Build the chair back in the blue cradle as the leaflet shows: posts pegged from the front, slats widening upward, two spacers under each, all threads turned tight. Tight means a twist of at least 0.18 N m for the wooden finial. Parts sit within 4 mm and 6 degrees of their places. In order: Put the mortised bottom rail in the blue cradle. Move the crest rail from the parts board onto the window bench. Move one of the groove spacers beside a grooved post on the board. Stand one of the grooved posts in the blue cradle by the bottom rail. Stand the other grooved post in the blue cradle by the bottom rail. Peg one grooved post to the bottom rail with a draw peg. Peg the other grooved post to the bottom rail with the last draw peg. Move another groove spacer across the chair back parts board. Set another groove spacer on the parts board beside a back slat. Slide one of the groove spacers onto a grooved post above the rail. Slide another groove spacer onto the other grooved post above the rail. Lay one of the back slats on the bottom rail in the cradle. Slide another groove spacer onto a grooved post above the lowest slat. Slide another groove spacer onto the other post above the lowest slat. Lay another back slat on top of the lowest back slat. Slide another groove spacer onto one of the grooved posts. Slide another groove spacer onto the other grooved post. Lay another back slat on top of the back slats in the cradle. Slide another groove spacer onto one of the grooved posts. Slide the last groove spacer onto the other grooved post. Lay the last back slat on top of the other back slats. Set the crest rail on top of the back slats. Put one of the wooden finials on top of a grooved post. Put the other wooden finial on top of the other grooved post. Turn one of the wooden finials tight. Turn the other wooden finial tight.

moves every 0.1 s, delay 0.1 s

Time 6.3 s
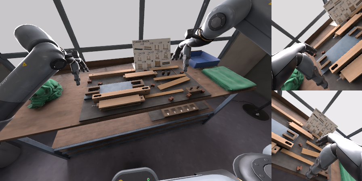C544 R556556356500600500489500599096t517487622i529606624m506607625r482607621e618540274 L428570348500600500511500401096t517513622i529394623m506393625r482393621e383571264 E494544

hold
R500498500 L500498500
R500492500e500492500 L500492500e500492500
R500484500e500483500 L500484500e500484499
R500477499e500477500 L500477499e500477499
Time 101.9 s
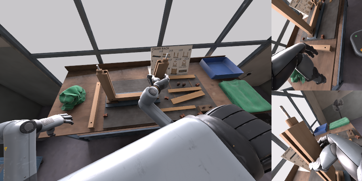C555 R541611355492538592600505507053t517510623i527580625m506580624r484581621e572618246 L391642279478597494441482421080t517501623i528406625m506405625r483405621e422614189 E476555

R510497500500500508500
R507498500500500506500
R503499500
hold
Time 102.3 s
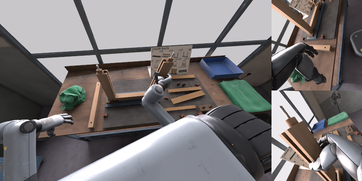C555 R544610356488538592599515507053t516510623i527580625m506580624r484581621e574618244 L391642279478597494441482421080t517501623i528406625m506405625r483405621e421615190 E476555

R500499499
hold
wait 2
R500504500
R500509500
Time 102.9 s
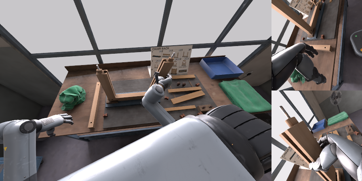C555 R544610355488538592599515507053t516510623i527580625m506580624r484581621e574618244 L391642279478597494441482421080t517501623i528406625m506405625r483405621e421614190 E476555

R500510499
R501507499
R504505499
R506502500
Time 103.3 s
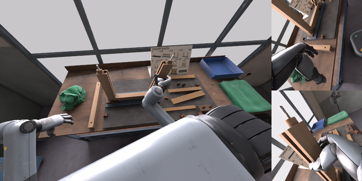C555 R544614356488538592599515507053t516510623i527580625m506580624r484581621e574617242 L391642279478597494441482421080t517501623i528406625m506405625r483405621e422614189 E476555

R506501500500501499500t504534493m500488497r500495500
R504500500501500497500
R497500499501500495500
R489500498501500492500e499502509
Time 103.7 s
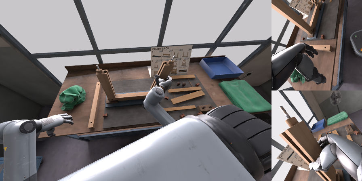C555 R546615356489538592599513507053t517510623i527580625m506580624r484581621e575617242 L391642279478597494441482421080t517501623i528406625m506405625r483405621e422614189 E476555

R484500498501500490500e497503512
R482501498501500490500e495504511
R488502499501500494500
R495502499
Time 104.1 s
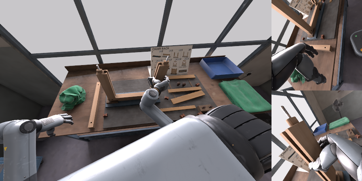C555 R541615355494538592600501507053t518510623i527580625m506580624r484580621e574618246 L391642279478597494441482421080t517501623i528406625m506405625r483405621e422614190 E476555

hold
R500500499
hold
hold
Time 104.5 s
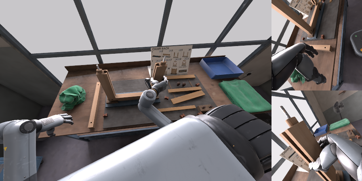C555 R539616355494537593600499507053t517510623i527580625m506580624r484580621e573618246 L391642279478597494441482421080t517501623i528406625m506405625r483405621e421615190 E476555

R500501500
R500503500
R500506499
R500508499
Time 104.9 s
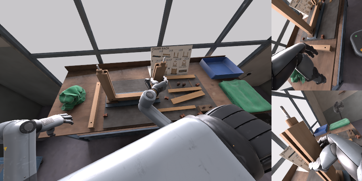C555 R539617355494538593600499507053t517510623i527580625m506580624r484580621e573618246 L391642279478597494441482421080t517501623i528406625m506405625r483405621e422614190 E476555

R499509499
R499509499
R499508499
R499505500501500499500
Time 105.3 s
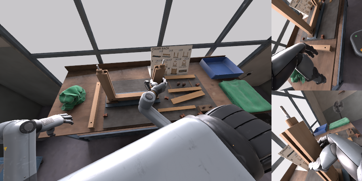C555 R539621355494538593600499507053t517510623i527580625m506580624r484581621e574618245 L391642279478597494441482421080t517501623i528406625m506405625r483405621e422614190 E476555

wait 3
R500501500t501526496i499484498m500491498r500496499
Rt500509500i500495500m500497500r500499500
Rt500499500i500501500m500501500r500501500
Rt500499500i500501500m500501500r500501500
Rt500499500i500502500m500502500r500502500 L500500500
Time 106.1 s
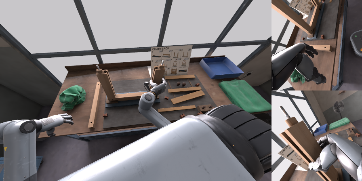C555 R539622355495537593600498507056t518509623i527581625m506581625r484581621e574618246 L391642280478597494441482421080t517501623i528406625m506405625r483405621e422615190 E476555

Rt500498500i500502500m500502500r500503500
Rt500495500i500505500m500506500r499506500
Rt500491500i501510500m500510500r499510500
Rt499491500i501510500m500511500r499510500
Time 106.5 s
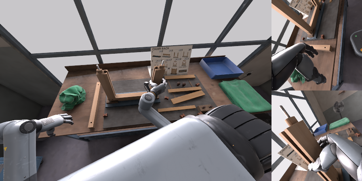C555 R539623355495537593600498507062t518506623i527584625m506585625r484585621e574618245 L391642279478597494441482421080t517501623i528406625m506405625r483405621e422614190 E476555

Rt499495500m500507500
hold
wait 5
R500500499
R501497493
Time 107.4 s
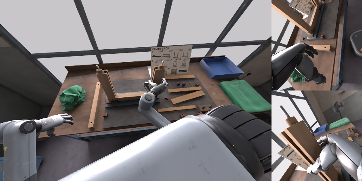C555 R539623355495537593600498507080t517498623i528594625m506595625r483595621e574618245 L391642279478597494441482421080t517501623i528406625m506405625r483405621e422615190 E476555

R501494486
R502491477
R502489472e510491481
R502490474e510491483
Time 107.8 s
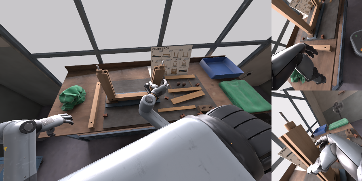C555 R539620349495537593600498507080t517498623i528594625m506595625r483595621e575616241 L391642279478597494441482421080t517501623i528406625m506405625r483405621e422614189 E476555

R501493482
R500497491
hold
hold
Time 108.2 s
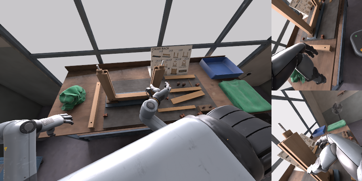C555 R540617341495537593600498507080t517498623i528594625m506595625r483595621e578614235 L391642280478597494441482421080t517501623i528406625m506405625r483405621e422615190 E476555

hold
hold
Rt500499500i500502500m500494499r500499500
Rt500496500i500506500m500477492r501484498
Rt500492499i501509499m500456473r504455480
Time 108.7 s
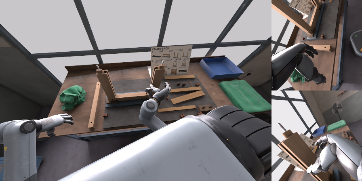C555 R540617341495537593600498507080t517498623i528595625m506594625r483595621e578614235 L391642279478597494441482421080t517501623i528406625m506405625r483405621e422615190 E476555

Rt501491499i501508499m500458458r504451460
Rt500493499m500474461r502465450
Rr501487468
Rm500498491
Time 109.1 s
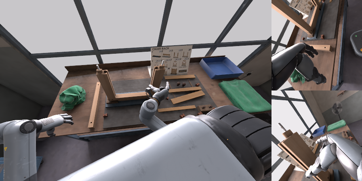C555 R540617341495537593600498506071t517488622i529605624m506546585r487543584e578614235 L391642279478597494441482421080t517501623i528406625m506405625r483405621e422614190 E476555

Rm500499496r500500494
R502500500499500500500t500505502i500498501
R509501499496500496500t500510502i499492501
R519502497492501491500t500513501i499489501
